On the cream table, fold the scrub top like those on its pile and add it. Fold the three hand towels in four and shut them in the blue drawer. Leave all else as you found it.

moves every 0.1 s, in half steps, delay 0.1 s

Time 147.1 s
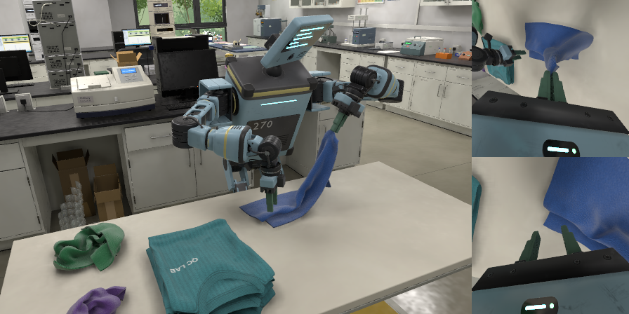C522 R527664532503600500535499594042e453602560 L588609575453587482581550532003e662588639

hold
hold
hold
hold
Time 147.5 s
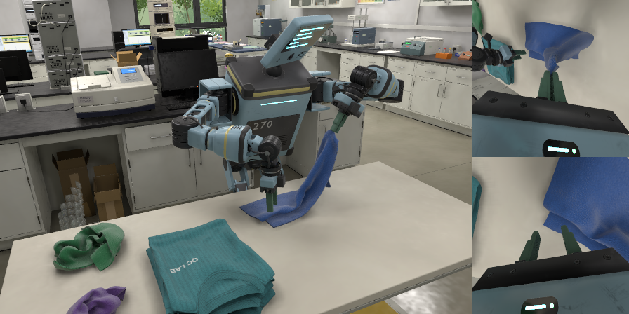C522 R527664532503600500535499594042e453602560 L588609575453587482581550532003e662588639

hold
R507528501501512502500
R515554500500526504500
R520566501500532504500
R517562499499530503500
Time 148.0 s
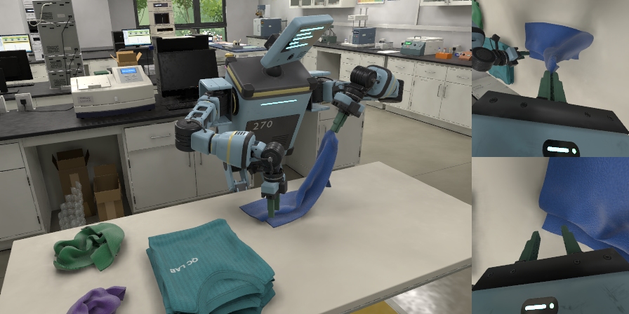C522 R529672532501600500546500589042e456604560 L588609575453587482581550532003e662588639

R511544500501518502500
R503524501
R500514500
R500514500
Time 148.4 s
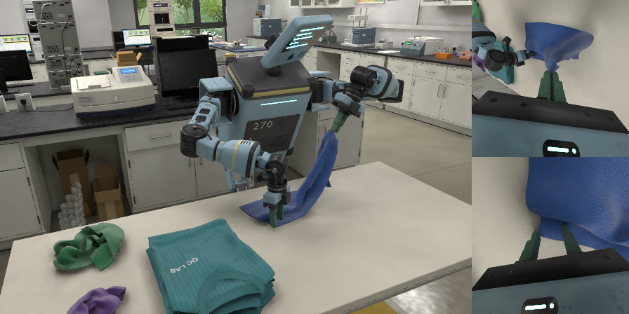C522 R531680532500600500556500583042e460610559 L588609575453587482581550532003e662588639

R500510500
hold
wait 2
R500508500500500500492
hold
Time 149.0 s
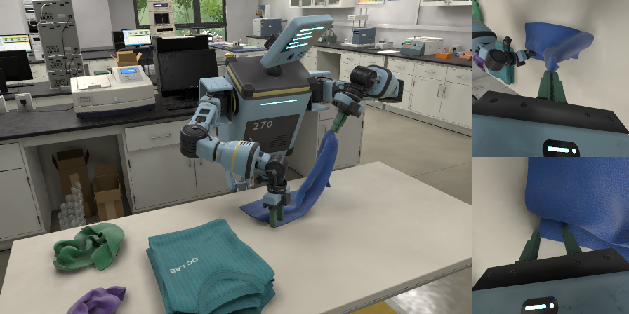C522 R531681532500600500556500583042e460610560 L588609575453587482581550532003e662588639

R498508501498500501492
hold
R497508499501500502492
hold
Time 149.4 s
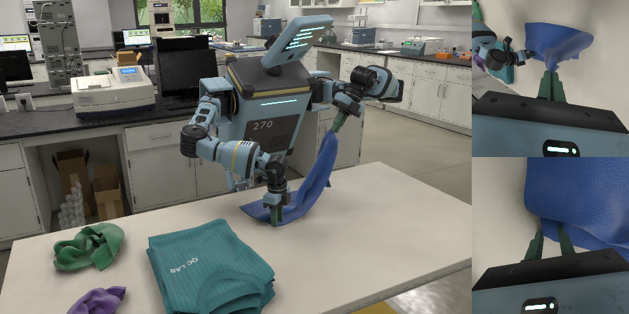C522 R531681532500600499556500583029e460610560 L588609575453587482581550532003e662588639

R498508501500500500492
hold
R497508499500500500494
hold
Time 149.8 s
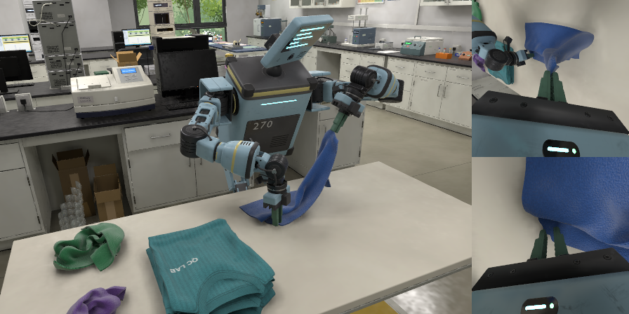C522 R531681532501600500556500583014e460610560 L588609575453587482581550532003e662588639

R497508499501498502497
hold
hold
hold
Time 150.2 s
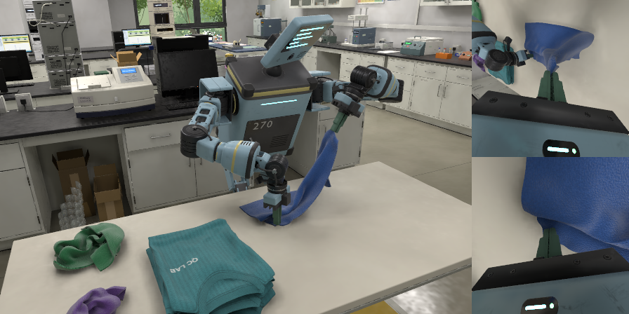C522 R531681532500600500555500584000e460610560 L588609575453587482581550532003e662588639

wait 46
R496494502
R496482502e497482497
R499484498e499484498
hold
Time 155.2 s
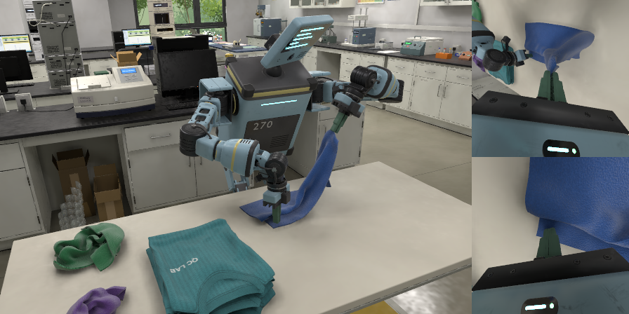C522 R531678532500600500555500583000e460609559 L588610575453587482581550532003e662588639

hold
hold
R503496501500510500540
R506492504500518500540
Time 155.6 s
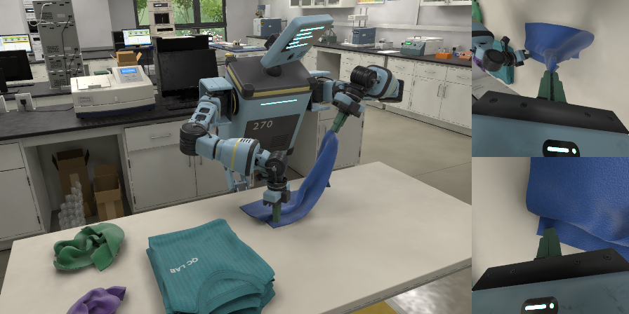C522 R531678532500600500556500583000e460608559 L588609575453587482581550532003e662588639

R508492503500520500540
R505494502500520500540
R505492502500520500528
R505492502500518500500
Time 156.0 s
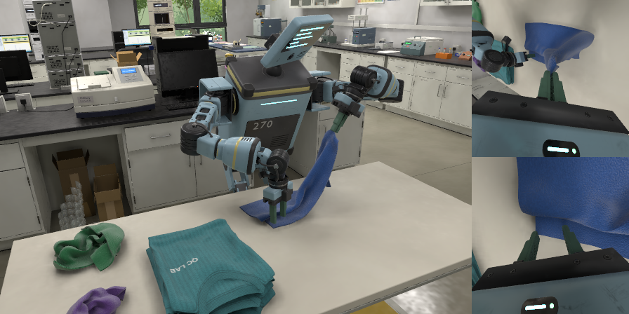C522 R532676532500600500568500573054e460608559 L588609575453587482581550532003e662588639

R505496502500510500500
R503500501500504500500
R500500500
hold
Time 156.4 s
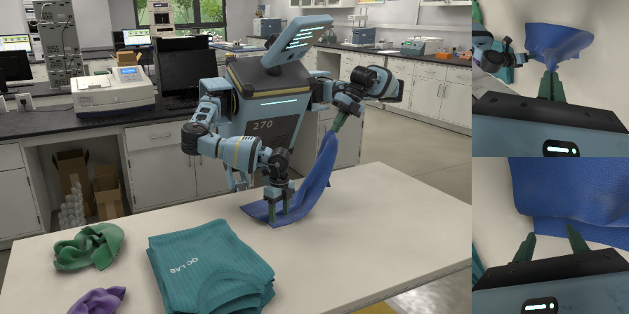C522 R533676533500600500573500569060e461608559 L588609575453587482581550532003e662588639

R500500500500502500494
R502504499500512500500
R501508497500522500500
R503510497500526500500
R503508497500528500500
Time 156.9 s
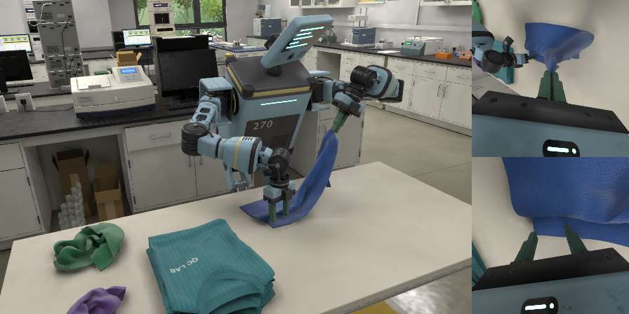C522 R533676532500600500578500562054e461608559 L588609575453587482581550532003e662588639

R503508497500528500500
R503510497500524500500
R502512499502516499500
R500514500
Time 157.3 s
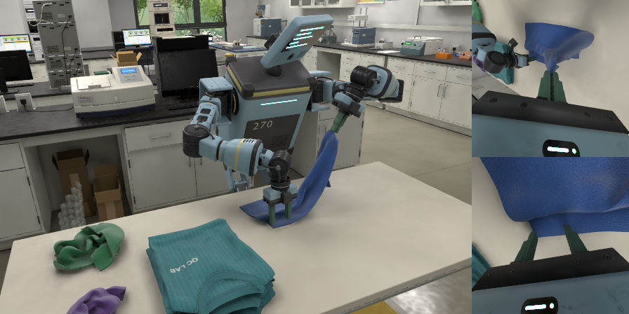C522 R534678532500600500589500545054e462610559 L588609575453587482581550532003e662588639

R500516500500500500500
R500514500e504500498
R500510500
hold
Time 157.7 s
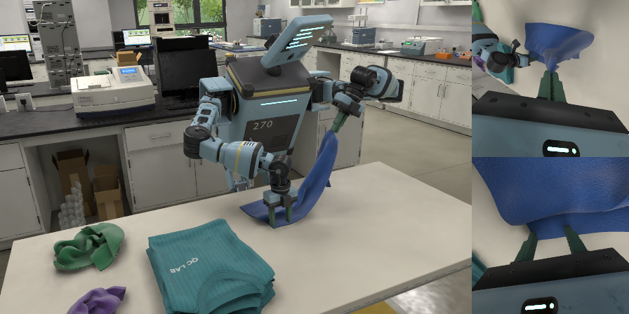C522 R534681531500600500590500543054e463611559 L588609575453587482581550532003e662588639

hold
hold
R500508500500500500492
hold
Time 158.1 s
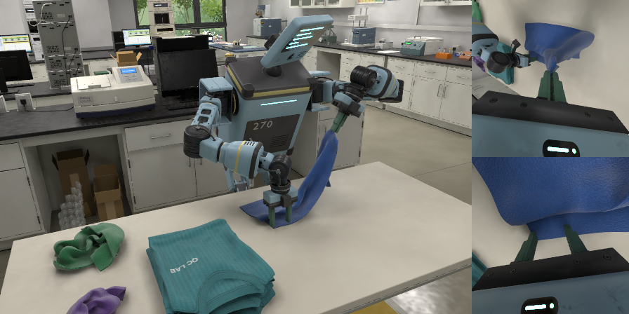C522 R534681531500600500590500543054e463610559 L588609575453587482581550532003e662588639

hold
R498508501500500500492
hold
R498508501500500500492
